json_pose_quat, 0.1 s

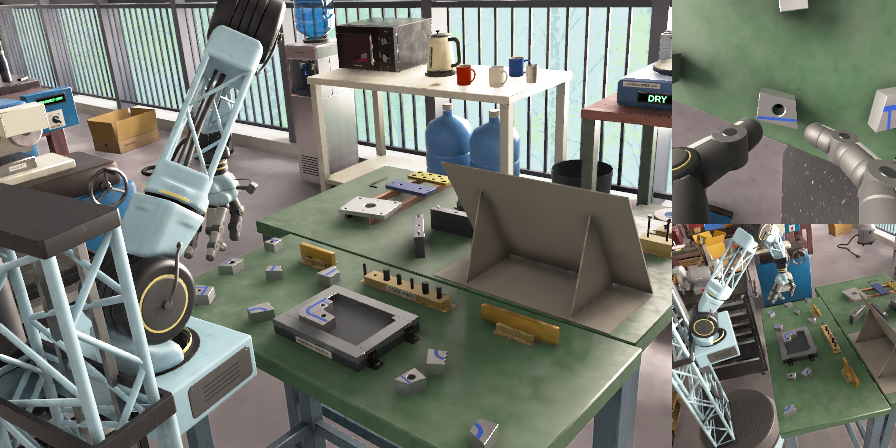R 588 342 98, 1 0 -100, -98 -22 -1, 37, tips 0 -31 176, 30 125 157, 0 29 178, -30 124 157. Camera -524 -843 767, 74 56 -38, 57 -82 -9
{"arm": {"position": [0.588, 0.342, 0.098], "rotation": [0.003, -0.781, 0.624, -0.001], "gripper": 0.037, "thumb": [0.000, -0.031, 0.176], "index": [0.030, 0.125, 0.157], "middle": [0.000, 0.029, 0.178], "ring": [-0.030, 0.124, 0.157]}}

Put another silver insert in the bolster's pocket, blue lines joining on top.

{"arm": {"position": [0.593, 0.344, 0.085], "rotation": [0.000, -0.784, 0.621, 0.001], "thumb": [0.000, -0.032, 0.176]}}
